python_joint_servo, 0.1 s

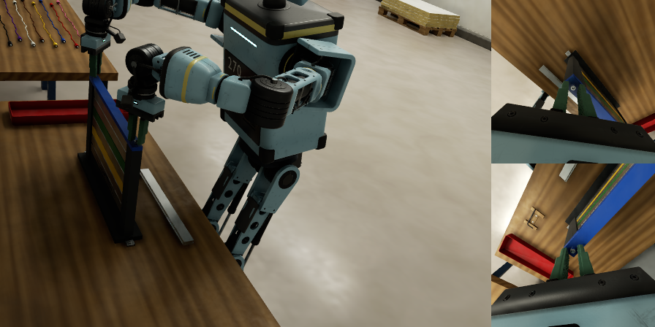R joints 108 39 -96 92 -84 89 -89, 499 -213 327, -1 0 -100, 62 79 -1, 18. L joints 105 41 -92 94 93 -90 88, 498 221 325, 1 -1 -100, 59 -81 1, 18. Torso joints 504. Base. Camera 889 1297 946, -49 -72 -49, -87 46 20
right.servo_j([1.885, 0.683, -1.670, 1.609, -1.465, 1.556, -1.558])
right.gripper.move(0.018)
left.servo_j([1.835, 0.718, -1.600, 1.634, 1.629, -1.577, 1.544])
left.gripper.move(0.018)
torso.move(0.504)
base.move(0.000, 0.000, 0.000)

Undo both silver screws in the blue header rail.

right.servo_j([1.908, 0.684, -1.699, 1.611, -1.448, 1.534, -1.072])
left.servo_j([1.821, 0.717, -1.581, 1.631, 1.622, -1.587, 1.064])
